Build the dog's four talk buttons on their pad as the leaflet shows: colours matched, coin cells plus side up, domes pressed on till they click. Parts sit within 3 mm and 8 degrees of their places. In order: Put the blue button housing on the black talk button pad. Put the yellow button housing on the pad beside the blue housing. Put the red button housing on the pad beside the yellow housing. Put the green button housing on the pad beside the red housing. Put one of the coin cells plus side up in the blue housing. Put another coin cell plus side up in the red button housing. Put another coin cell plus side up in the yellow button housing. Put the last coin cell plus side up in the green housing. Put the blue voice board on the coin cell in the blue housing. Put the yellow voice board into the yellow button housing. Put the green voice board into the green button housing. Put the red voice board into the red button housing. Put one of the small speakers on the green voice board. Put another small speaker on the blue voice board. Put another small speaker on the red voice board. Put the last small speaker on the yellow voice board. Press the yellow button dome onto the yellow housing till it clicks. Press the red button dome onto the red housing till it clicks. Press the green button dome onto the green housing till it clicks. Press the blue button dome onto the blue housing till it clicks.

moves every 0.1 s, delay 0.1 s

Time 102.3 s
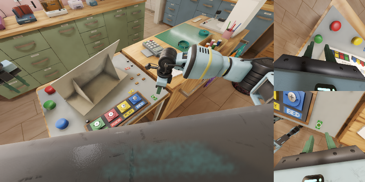C554 R534623341500600500527500596039e604562310 L359605328500600501545499589035e364550251 E491554

B523482459
B530477447
B535473438
B538471432
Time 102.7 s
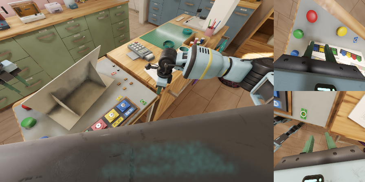C554 R534623341500600500528500596039e604561309 L359605328501600501545499589035e364550251 E491554

B539470429
B539469429
B537470432
B534473438
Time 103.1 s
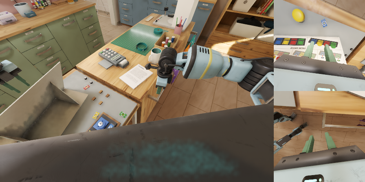C554 R534623341500600500527500596039e604561308 L359605328500600500545500589035e364550250 E491554

B530477446
B524482457
B517488470
B509494484
